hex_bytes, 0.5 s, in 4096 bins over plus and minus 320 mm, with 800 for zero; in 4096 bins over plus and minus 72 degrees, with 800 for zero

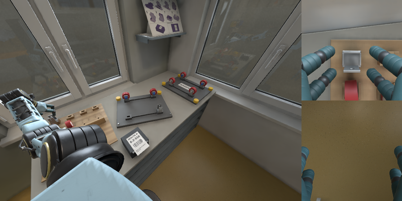R 329 693 -232, 0 100 0, 57 -1 82, 112, tips 19 -66 131, 19 66 131, -19 66 131, -19 -66 131. L -675 497 438, -23 91 35, 83 0 56, 45, tips 19 31 131, 19 -30 131, -19 -31 131, -19 31 131. Base. Head 44 41. Camera 1267, 0 65 76, 100 0 0

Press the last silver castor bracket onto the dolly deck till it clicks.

8008008008008008000008008008008008008008008008008008008007A78018B8800800800980800800800800800800800800800800800800800800800800800
